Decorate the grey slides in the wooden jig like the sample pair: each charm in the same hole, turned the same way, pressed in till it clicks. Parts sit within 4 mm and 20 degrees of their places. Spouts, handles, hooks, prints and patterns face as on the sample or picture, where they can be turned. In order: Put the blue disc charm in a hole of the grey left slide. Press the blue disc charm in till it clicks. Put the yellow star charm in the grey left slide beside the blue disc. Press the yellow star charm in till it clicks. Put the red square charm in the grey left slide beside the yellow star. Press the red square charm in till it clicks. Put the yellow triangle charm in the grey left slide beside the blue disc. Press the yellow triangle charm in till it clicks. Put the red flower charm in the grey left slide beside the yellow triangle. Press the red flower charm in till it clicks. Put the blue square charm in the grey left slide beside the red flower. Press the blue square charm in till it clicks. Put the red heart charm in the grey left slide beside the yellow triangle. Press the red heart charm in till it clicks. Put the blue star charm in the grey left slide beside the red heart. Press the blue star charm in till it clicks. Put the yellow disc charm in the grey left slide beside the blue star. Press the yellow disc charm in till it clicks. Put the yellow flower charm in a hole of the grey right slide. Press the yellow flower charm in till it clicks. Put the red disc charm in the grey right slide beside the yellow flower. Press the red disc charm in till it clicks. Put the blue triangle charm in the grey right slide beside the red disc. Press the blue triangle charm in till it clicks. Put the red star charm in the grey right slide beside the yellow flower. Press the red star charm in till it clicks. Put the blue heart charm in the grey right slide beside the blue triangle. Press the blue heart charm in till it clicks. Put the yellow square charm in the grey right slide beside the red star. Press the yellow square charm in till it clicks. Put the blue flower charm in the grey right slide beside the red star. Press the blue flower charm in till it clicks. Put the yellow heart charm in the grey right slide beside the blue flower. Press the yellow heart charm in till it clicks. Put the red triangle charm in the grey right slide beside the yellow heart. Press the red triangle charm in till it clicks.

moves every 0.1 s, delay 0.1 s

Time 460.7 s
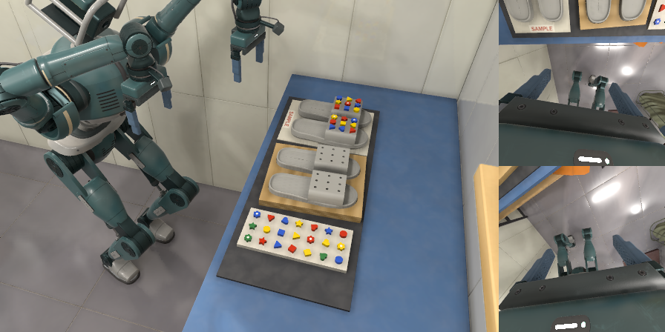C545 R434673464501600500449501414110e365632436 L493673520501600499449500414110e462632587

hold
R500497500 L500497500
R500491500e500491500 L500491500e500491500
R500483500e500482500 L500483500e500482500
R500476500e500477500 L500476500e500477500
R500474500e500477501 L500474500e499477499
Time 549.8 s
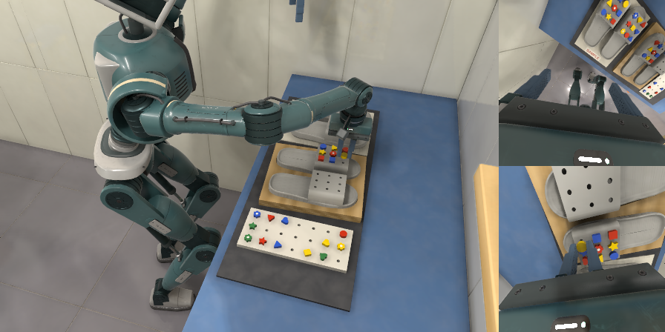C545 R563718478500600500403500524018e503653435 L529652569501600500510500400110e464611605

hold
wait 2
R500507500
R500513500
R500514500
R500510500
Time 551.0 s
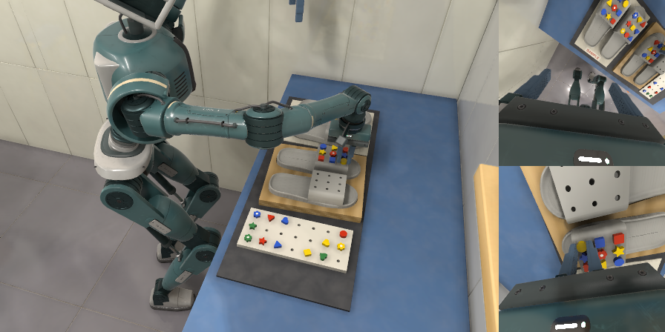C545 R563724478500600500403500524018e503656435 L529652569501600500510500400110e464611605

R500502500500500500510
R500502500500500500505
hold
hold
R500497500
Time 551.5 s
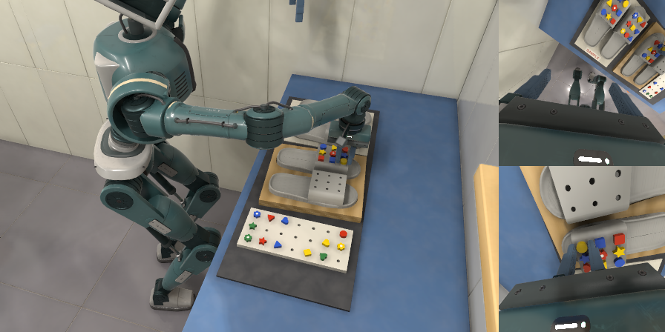C545 R563725478500600500403500524023e503656435 L529652569501600500510500400110e464611605

R500494500
R500492500
R500494499
hold
hold
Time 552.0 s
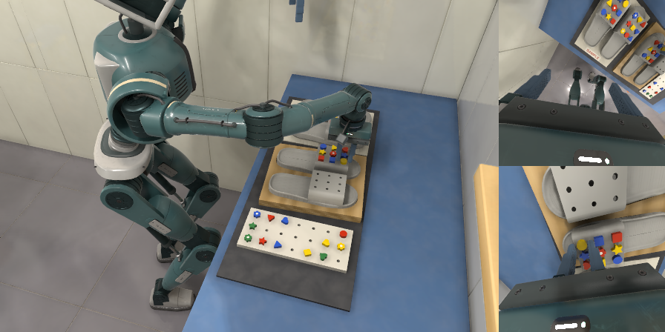C545 R563722478500600500403500524023e503655435 L529652569501600500510500400110e464611605

R500500500500500500477
hold
hold
hold
hold
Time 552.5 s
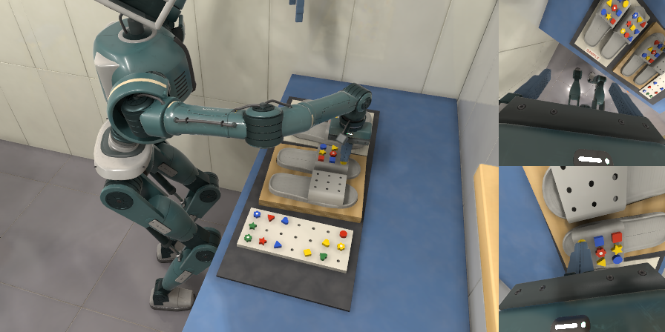C545 R563722478500600500403500524000e503655435 L529652569501600500510500400110e464611605

R500503500
R500507500
R500510500
R500511500
R500516500
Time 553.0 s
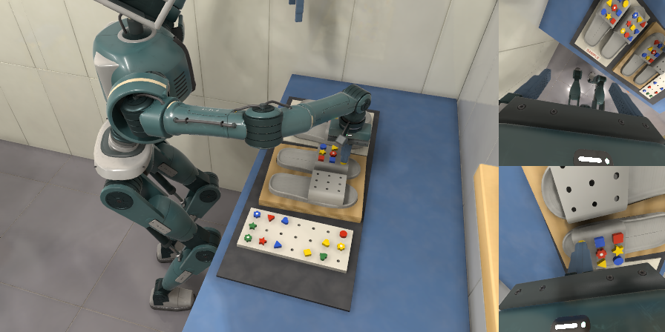C545 R563723478501600500403501524000e503656435 L528652569501600500510500400110e464611605

R500519500
R499522500
R499525500
hold
hold
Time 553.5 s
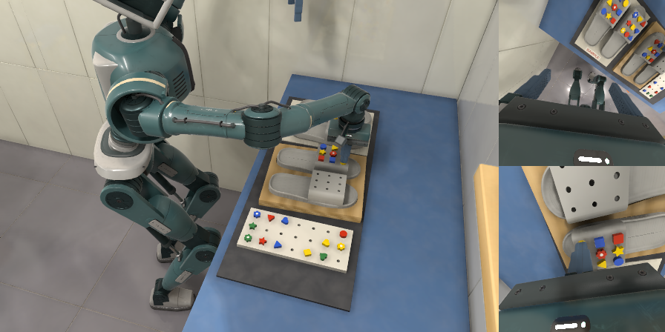C545 R563724478501600500403501524000e503656435 L528652569501600500510500400110e464611605

R500524500
hold
R500523500
R500514500
R500505498
R498493488
R496483475500500500524
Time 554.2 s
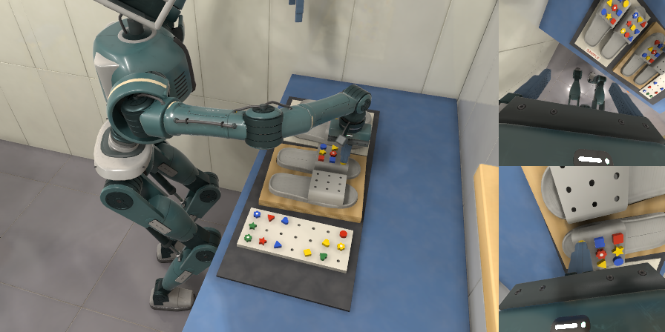C545 R563723476499600500403500524000e502656434 L529653570501600500510500400110e464611605

R494483462500499500500
R493491454500497500500
R493499450500496500500e482497468
R493501450500495500500e481498470
R492502451500495500500
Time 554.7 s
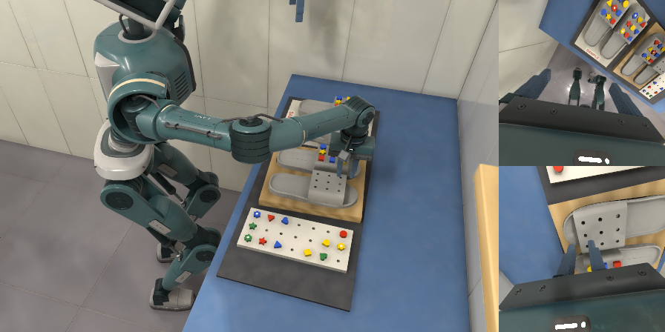C545 R560718453500600500402500518024e494653418 L529652569501600500510500400110e464611605

R493504450500495500500
R493508450500495500500
R493510451500495500500
R493513453500495500500
R493517455500495500500
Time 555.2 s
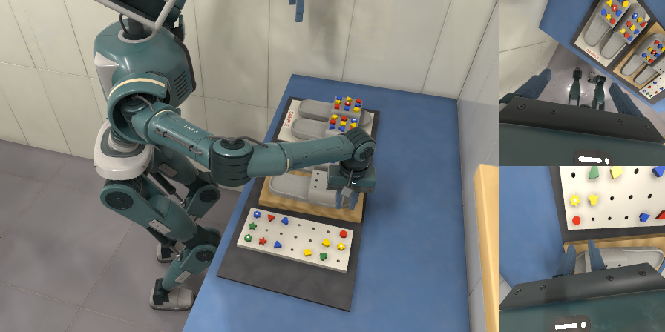C545 R556722427500600500400500509024e485657406 L529652569501600500510500400110e464611605

R494523461500495501500
R496527469500496500500
R498525482500497500500
R499518492
R500509499
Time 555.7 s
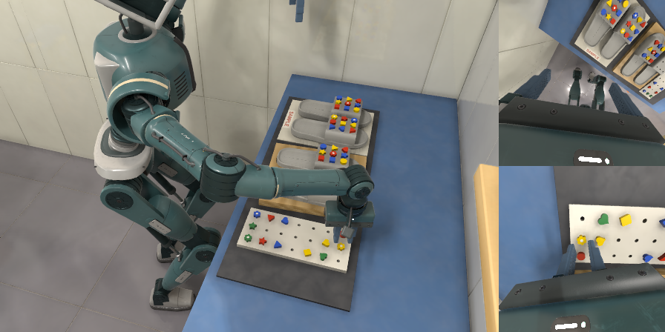C545 R554734413500600500400500503024e482662402 L529652569501600500510500400110e464611605

R500504500
hold
R500500500
R500500500
R500504500500502500500
R500509500500503500500
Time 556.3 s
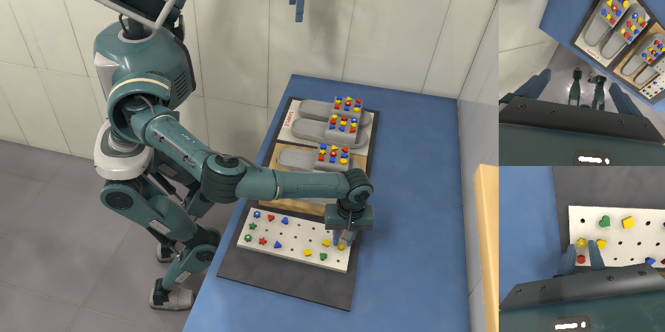C545 R554736413500600500400500504024e482663402 L529652569501600500510500400110e464611605

R500511501500503500500
R500509501
R500505500e503499502
R500503500
hold
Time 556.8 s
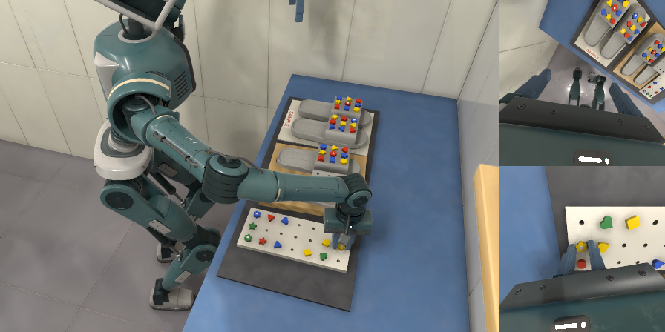C545 R554739413500600500400500506024e483664403 L529652569501600500510500400110e464611605

hold
R500500499500500500495
hold
R500500500500500500495
hold
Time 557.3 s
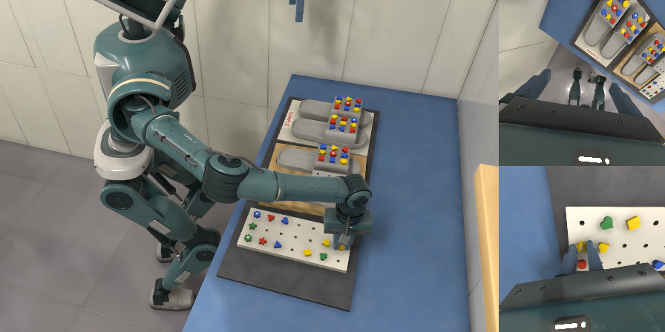C545 R554740413500600500400500506018e483664403 L529652569501600500510500400110e464611605

R500499500500500500495
R500492500
R500484501
R498473508500504500500
R497466516499509500500
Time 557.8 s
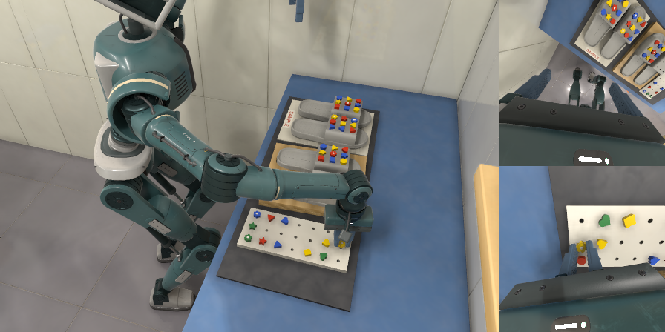C545 R554733414500600500400500508018e482661402 L529652569501600500510500400110e464611605

R495466528499514500500
R493472537500516501500
R492479542500516501500
R491484544500516500500e505487507
R491487547500517500500
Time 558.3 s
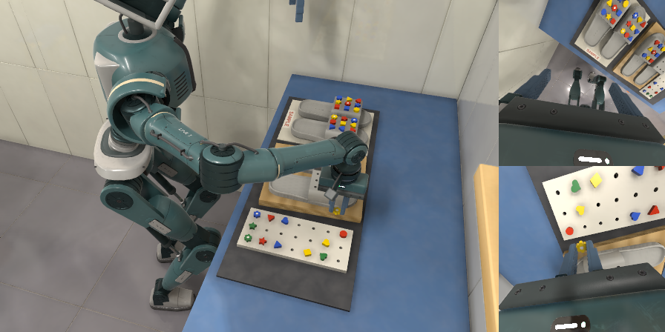C545 R550720433500600499406500535018e482654404 L529652569501600500510500400110e464611605

R491489547500517500500
R491493547500517500500
R491496547501517500500
R491498546501515500500
R492501541500513501500
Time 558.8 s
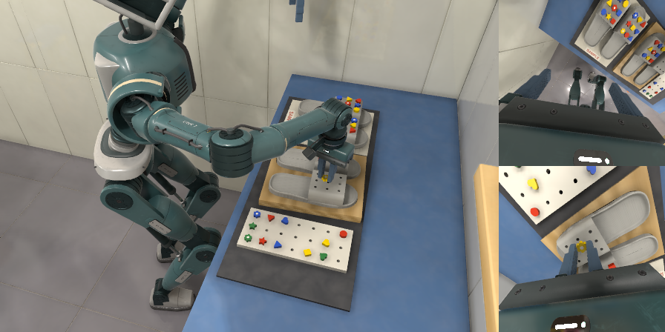C545 R545716458500600500421500561018e488651411 L529652569501600500510500400110e464611605

R494505529500510501500
R497508516500507500500
R499506506
R500502502
hold
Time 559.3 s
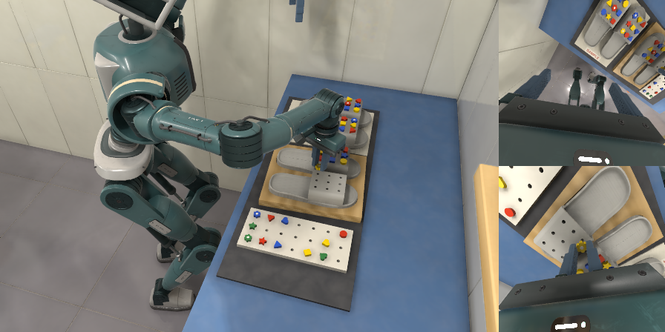C545 R544718467500600500428500569018e491651415 L529652569501600500510500400110e464611605

hold
R500507500e500500500
R500513500e501501501
R500514500
R500510500
R500507500
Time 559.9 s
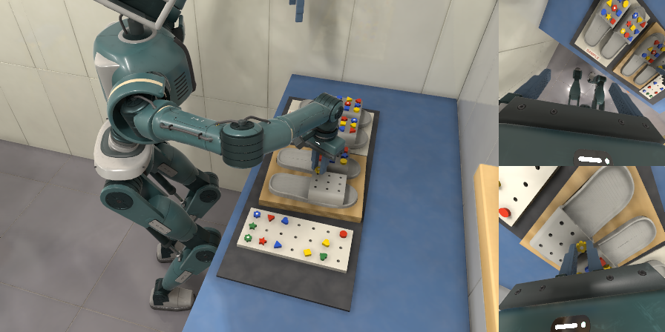C545 R544723467500600500428500569018e492652415 L529652569501600500510500400110e464611605

R500505500
R500503500
hold
hold
R500501500500500500510
R500501500500500500504
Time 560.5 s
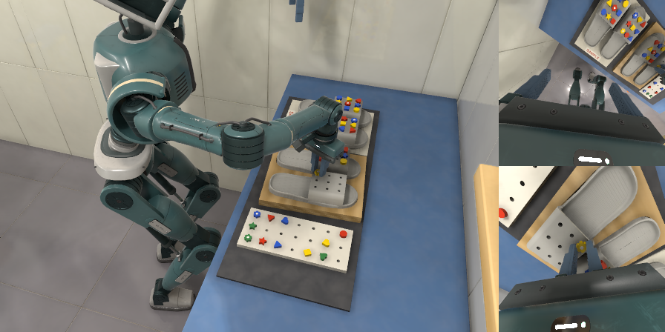C545 R544724467500600500428500569018e492652415 L529652569501600500510500400110e464611605

hold
hold
R500498500
R500494500
R500492500
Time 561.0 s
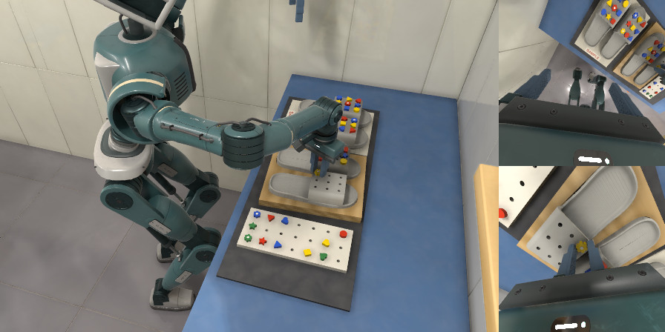C545 R544724467500600500428500569022e492652415 L529652569501600500510500400110e464611605

R500494500
hold
hold
R500500500500500500478
hold
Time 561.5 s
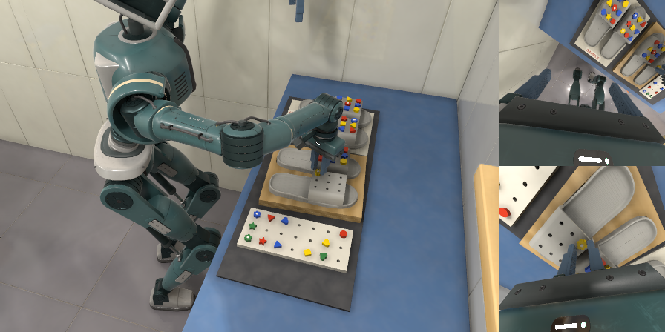C545 R544722467500600500428500569018e492651415 L529652569501600500510500400110e464611605

hold
hold
hold
R500503500
R500507500
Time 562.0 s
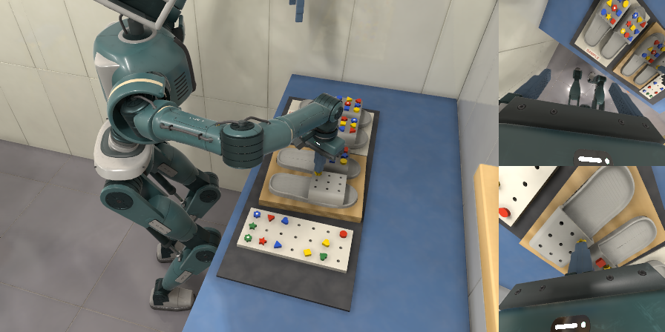C545 R544722467500600500428500569000e492652415 L529652569501600500510500400110e464611605

R500509500
R500510500
R500514500
R500518500
R500521499
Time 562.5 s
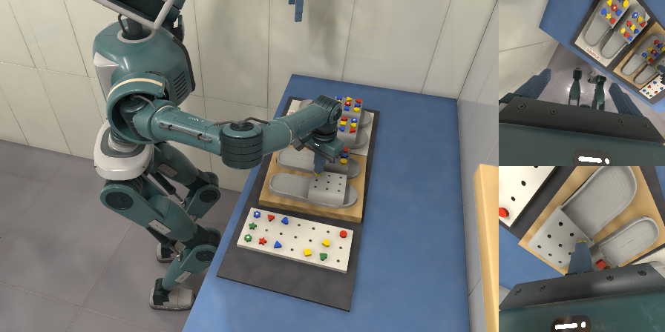C545 R544723467501600500428501569000e492652415 L528652569501600500510500400110e464611605

R500523499
hold
hold
R500513500
R501503498
R504492488
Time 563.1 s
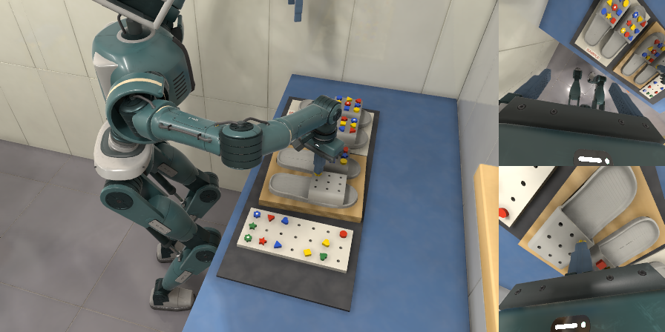C545 R544724467500600499428501569000e492652415 L528652570501600500510500400110e464611605

R508482475501500500524
R512483462501495500500
R515493452500490500500e488499486
R516503449500486500500
R516507449500484500500
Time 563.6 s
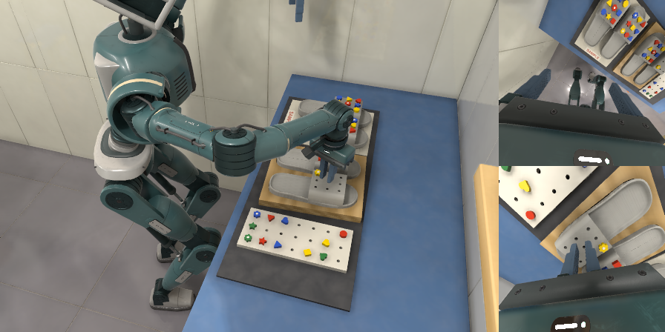C545 R549719449500600500421500562023e486652409 L529652569501600500510500400110e464611605

R515514450500482500500
R515520453500482499500
R512526463500484499500
R508530472500486500500
R504526484500489500500
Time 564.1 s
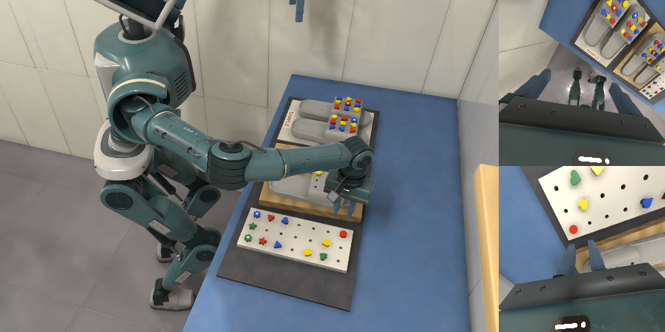C545 R556728426500600500407500536024e486660406 L529652569501600500510500400110e464611605

R502519494500493499500
R501510499499496499500
hold
hold
hold
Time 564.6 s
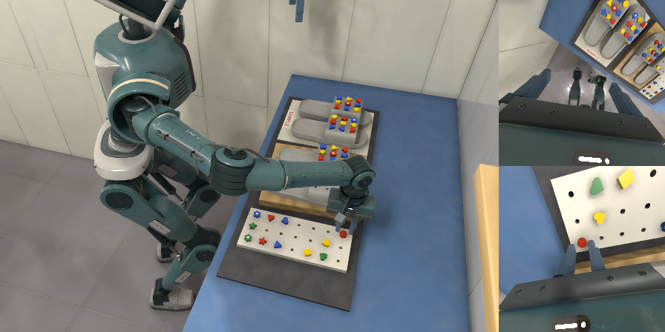C545 R557735423500600500404500527024e486662407 L529652569501600500510500400110e464611605

R500505501
R500510501
R500511501
R500508500
R500505500
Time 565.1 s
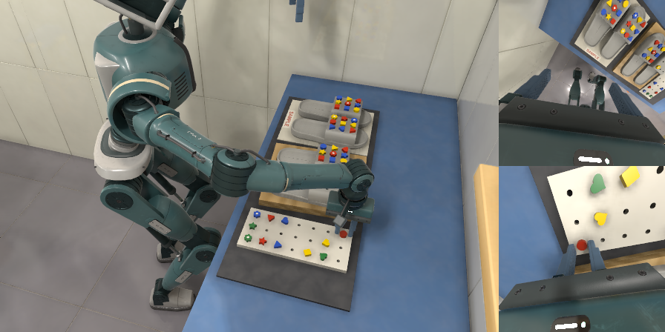C545 R557739423500600500404500527024e487663407 L529652569501600500510500400110e464611605

R500503500
hold
hold
R500500500500500500495
hold
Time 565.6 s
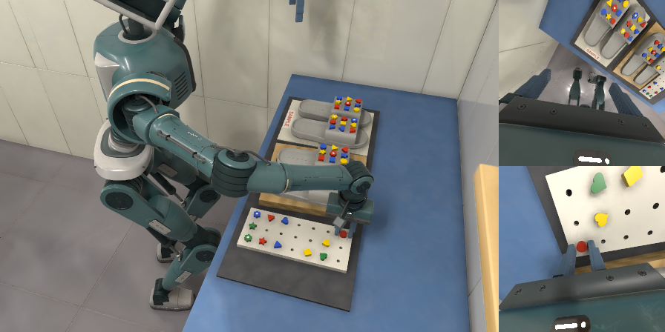C545 R557740423500600500404500527021e487664407 L529652569501600500510500400110e464611605

R500500500500500500495
R500500500500500500495
hold
R500500500500500500495
R500499500
R500492500
R500483501
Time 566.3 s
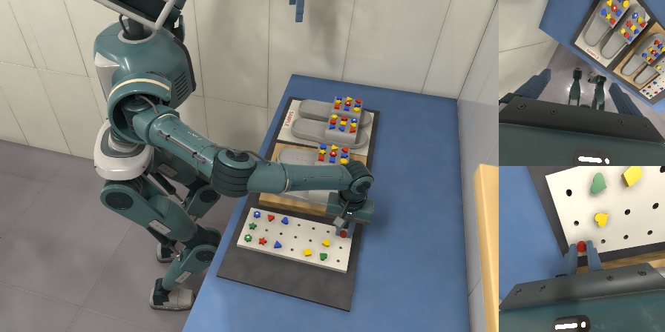C545 R557739423500600500404500527018e487663407 L529652569501600500510500400110e464611605

R498472505
R496464510e495482497
R492463519e496481498
R488469528500499501500e496484499
R486477534
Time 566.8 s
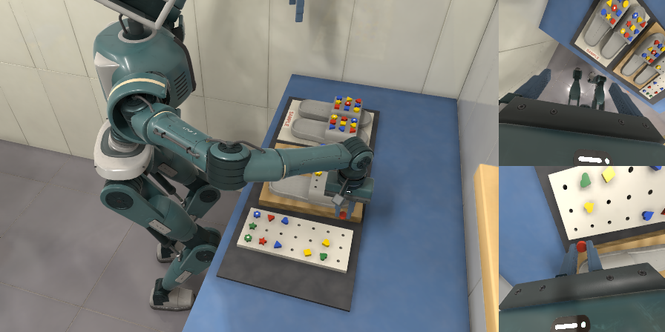C545 R554722431500600500404500526018e484656406 L529652569501600500510500400110e464611605

R485483538
R484489540500499500500
R483493541
R483497540501499500500
R485501538501499501500
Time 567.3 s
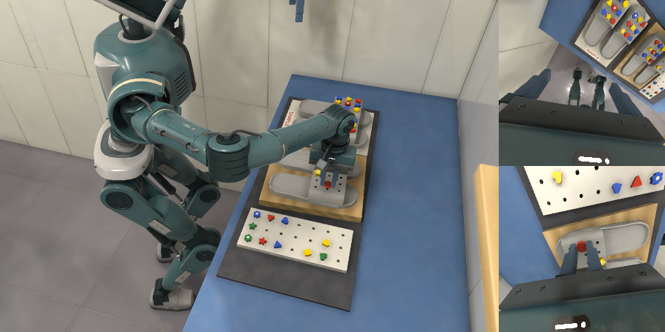C545 R545716452500600500403501525018e486652408 L529652569501600500510500400110e464611605

R489505528e507496509
R493507517500499500500
R497505507
hold
hold
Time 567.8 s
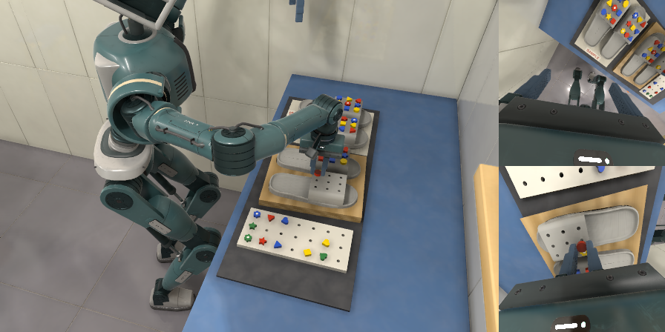C545 R542718460500600500403500524018e488651410 L529652569501600500510500400110e464611605

hold
R500506500
R500513500
R500514500
R501510500
R500507501
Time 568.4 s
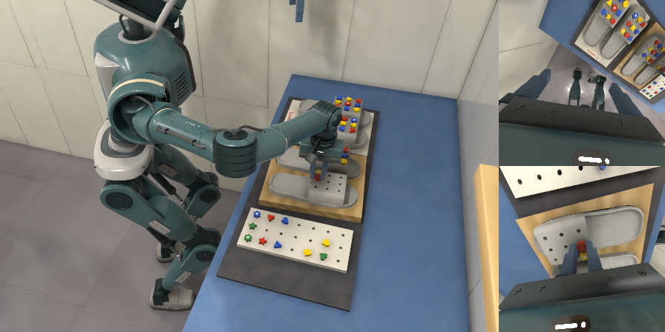C545 R542723460500600500403500524018e488653410 L529652569501600500510500400110e464611605

R500505500
hold
R500501500
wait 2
R500501500500500500510
R500501500500500500505
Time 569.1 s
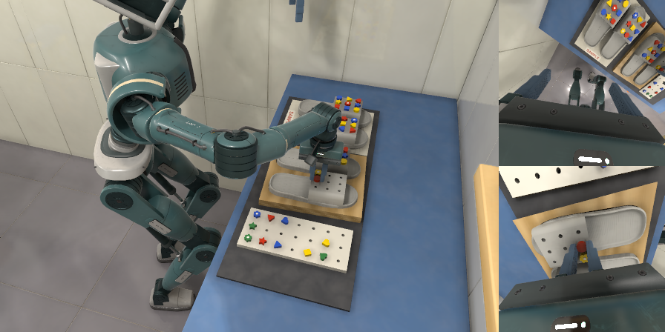C545 R542724460500600500403500524019e488654411 L529652569501600500510500400110e464611605

hold
hold
R500498500
R500494500
R500492500
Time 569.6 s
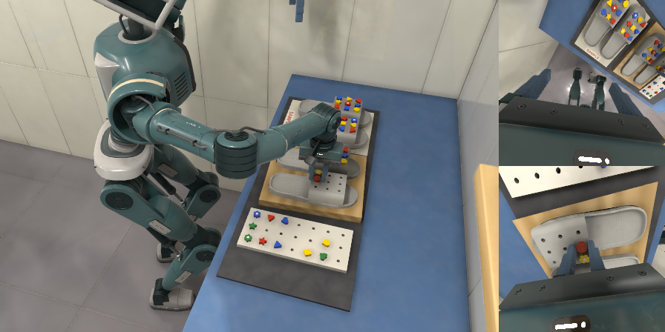C545 R542724460500600500403500524023e488653410 L529652569501600500510500400110e464611605

R500494500
hold
hold
R500500500500500500477
hold
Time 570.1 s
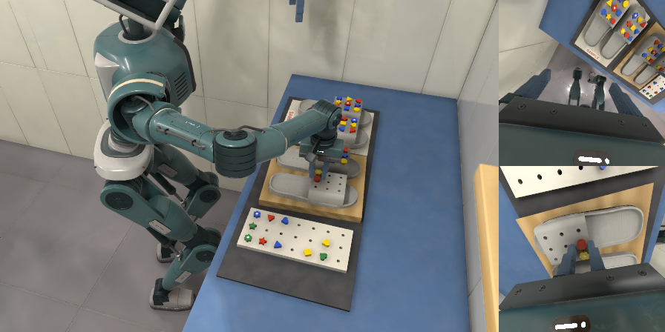C545 R542722460500600500403500524023e488653410 L529652569501600500510500400110e464611605

hold
hold
hold
hold
R500501500
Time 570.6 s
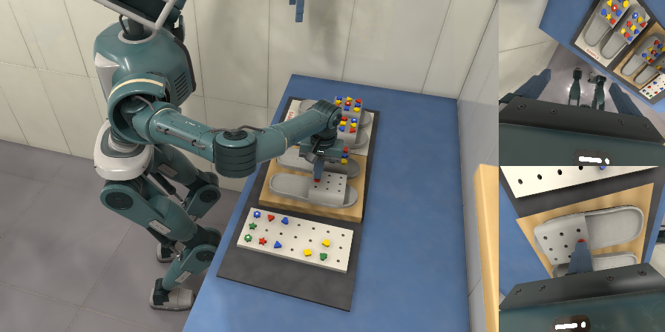C545 R542722460500600500403500524000e488653410 L529652569501600500510500400110e464611605

R500504500
R500507499
R500509499
R500510500
R500514500500500501500
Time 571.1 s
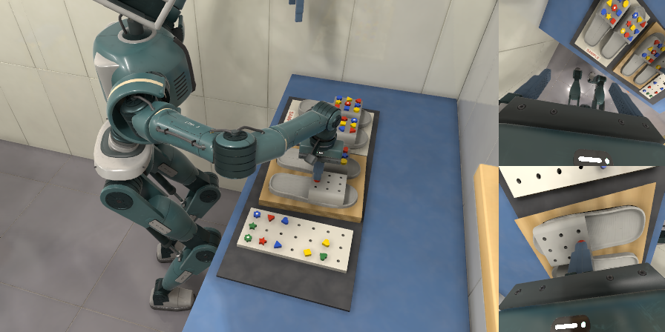C545 R542723460501600500403501524000e488654410 L528652569501600500510500400110e464611605

R500518499
R500521499
R500523499
hold
hold
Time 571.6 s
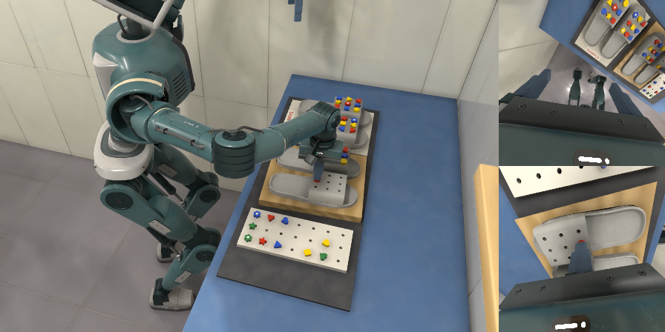C545 R542724460501600500403501524000e488654410 L528652570501600500510500400110e464611605

R500513500
R499503498
R494493490
R488484480500500500523
R481485470500501499500
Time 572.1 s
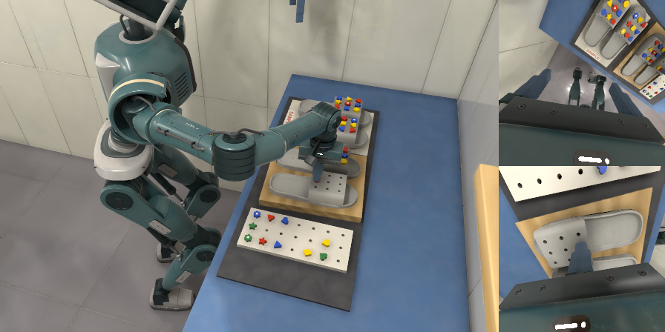C545 R540721456500600500403500524000e485653407 L529652570501600500510500400110e464611605

R477497463500503500500e469501472
R475506460500504501500e465506471
R475509461500504500500e465510474
R475511461500504500500e463512476
R475512461500504500500
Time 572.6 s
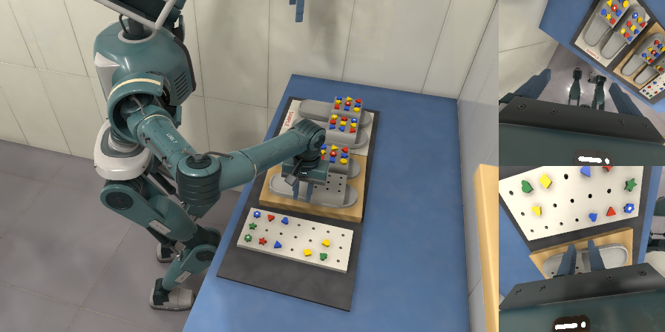C545 R527723436500600500405500530023e467657392 L529652569501600500510500400110e464611605

R476514462500504500500
R476516463500504500500
R478518466500504501500
R481519469500504501500
R487518479500503500500
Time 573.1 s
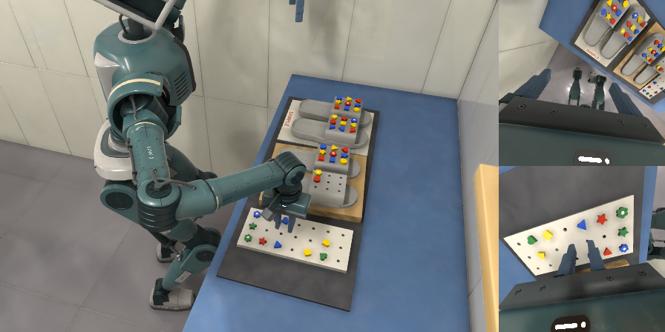C545 R515731417500600500407500537023e449665385 L529652569501600500510500400110e464611605

R493515489
R498509497
R500503499
hold
hold
R500505500500501500500
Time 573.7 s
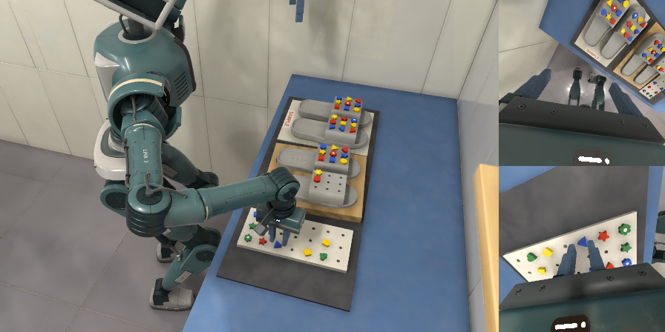C545 R513735414500600500407500538023e446666384 L529652569501600500510500400110e464611605

R500510501
R500511500
R500508500
R500505500
hold
